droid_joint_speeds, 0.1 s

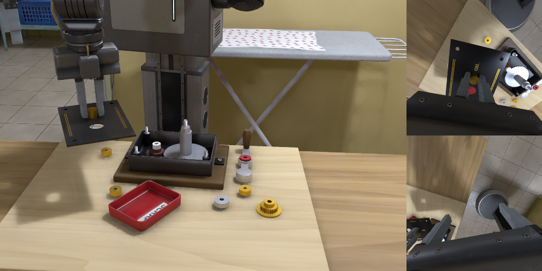R joints 144 23 -126 115 -59 40 -136, 457 -193 1138, 1 1 -100, -73 -68 -1, 110. L joints 121 -3 -130 73 -59 42 21, 598 58 1040, 0 0 -100, -57 82 0, 19. Torso joints 710. Base. Camera 1326 458 1390, -87 -22 -45, -25 97 1

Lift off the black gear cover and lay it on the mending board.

[0.01, 0.01, 0.01, 0.02, 0.00, 0.00, 0.02, 0.00, -0.35, -0.68, -0.47, -1.15, 0.02, 0.59, -1.52, 1.00, 0.000, 0.000, 0.000, 0.00]
